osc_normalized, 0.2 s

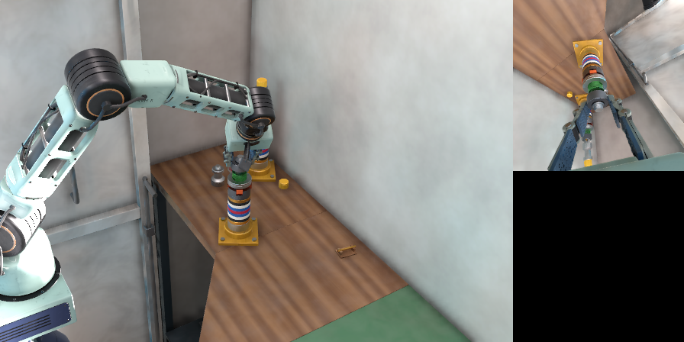R 579 56 240, 20 54 -82, -94 34 0, 43. Base. Camera -77 -1026 1092, 45 69 -57, 85 -52 4

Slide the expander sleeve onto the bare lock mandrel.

[-0.003, 0.003, -0.061, 0.000, 0.000, 0.000, 0.55, 0.000, 0.000, 0.000]
